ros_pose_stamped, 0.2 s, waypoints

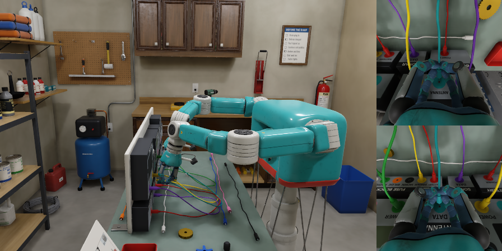R 551 -65 156, 25 -4 -97, 76 62 17, 9, tips 0 -8 122, 8 0 122, 0 14 124, -15 0 124. L 570 104 154, 24 -3 -97, -62 77 -17, 10, tips 0 8 123, 9 0 123, 0 -14 124, -14 0 124. Base. Camera 627 1115 626, -14 -96 -24, -99 14 2
right_pose: {position: {x: 0.5514, y: -0.0653, z: 0.1563}, orientation: {x: 0.432, y: 0.893, z: 0.038, w: 0.121}}
right_gripper: {position: 0.0089}
right_thumb: {thumb_x: 0.0000, thumb_y: -0.0084, thumb_z: 0.1225}
right_index: {index_x: 0.0075, index_y: 0.0000, index_z: 0.1223}
right_middle: {middle_x: 0.0000, middle_y: 0.0140, middle_z: 0.1239}
right_ring: {ring_x: -0.0147, ring_y: 0.0000, ring_z: 0.1237}
left_pose: {position: {x: 0.5698, y: 0.1040, z: 0.1537}, orientation: {x: -0.336, y: 0.934, z: -0.054, w: 0.108}}
left_gripper: {position: 0.0095}
left_thumb: {thumb_x: 0.0000, thumb_y: 0.0085, thumb_z: 0.1226}
left_index: {index_x: 0.0091, index_y: 0.0000, index_z: 0.1226}
left_middle: {middle_x: 0.0000, middle_y: -0.0145, middle_z: 0.1237}
left_ring: {ring_x: -0.0139, ring_y: 0.0000, ring_z: 0.1236}
base: {forward: 0.0000, left: 0.0000, turn_left: 0.000}

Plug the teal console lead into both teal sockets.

right_pose: {position: {x: 0.5667, y: -0.0666, z: 0.1575}, orientation: {x: 0.431, y: 0.893, z: 0.040, w: 0.123}}
right_gripper: {position: 0.0000}
right_thumb: {thumb_x: 0.0000, thumb_y: 0.0080, thumb_z: 0.1121}
right_index: {index_x: -0.0158, index_y: 0.0000, index_z: 0.1052}
right_middle: {middle_x: 0.0000, middle_y: -0.0135, middle_z: 0.1054}
right_ring: {ring_x: 0.0119, ring_y: 0.0000, ring_z: 0.1062}
left_pose: {position: {x: 0.5864, y: 0.1024, z: 0.1558}, orientation: {x: -0.335, y: 0.933, z: -0.057, w: 0.115}}
left_gripper: {position: 0.0000}
left_thumb: {thumb_x: 0.0000, thumb_y: -0.0079, thumb_z: 0.1122}
left_index: {index_x: -0.0142, index_y: 0.0000, index_z: 0.1062}
left_middle: {middle_x: 0.0000, middle_y: 0.0120, middle_z: 0.1062}
left_ring: {ring_x: 0.0126, ring_y: 0.0000, ring_z: 0.1061}
base: {forward: -0.0001, left: 0.0000, turn_left: -0.001}
